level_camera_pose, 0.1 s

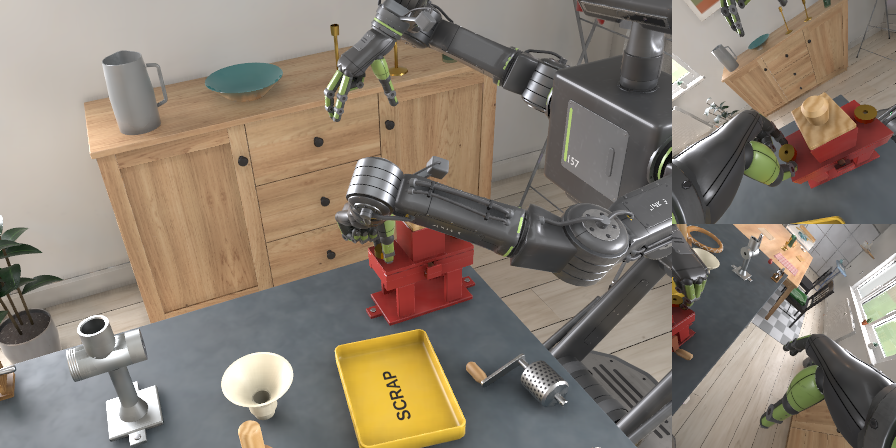R 10 518 1139, 0 100 0, -94 0 -34, 96, tips 15 -12 123, 24 105 124, 6 106 125, -10 40 66, -21 39 60. L 22 644 864, 16 99 6, 35 0 -94, 15, tips 15 -26 124, 15 -68 126, 6 -43 74, -10 -40 66, -21 -39 59. Base. Camera 779, -5 56 82, 100 8 0
R502629535500600500406500466096t500500500i500500500m500500500r500500500l500500500 L505661466516599506535500406015t500500500i500500500m500500500r500500500l500500500 B500500500

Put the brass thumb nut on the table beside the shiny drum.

L505661466516599506535501406000t499495500i500506500
